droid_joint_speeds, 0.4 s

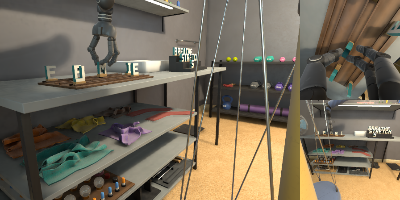R joints 77 14 -108 99 -70 -25 -34, 672 70 890, 17 1 -99, -87 -48 -15, 22, tips 0 -32 177, 15 26 178, -15 -1 170. Torso joints 911. Base. Camera -118 645 906, 64 -74 -21, -76 -65 -2

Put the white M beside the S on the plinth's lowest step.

[0.14, 0.38, 0.03, 0.38, -0.06, 0.03, -0.03, 0.96, 0.000, 0.000, 0.000, 0.000, 0.000, 0.000, 0.000, 0.000, 0.000, -0.001, 0.000, 0.000, -0.002]
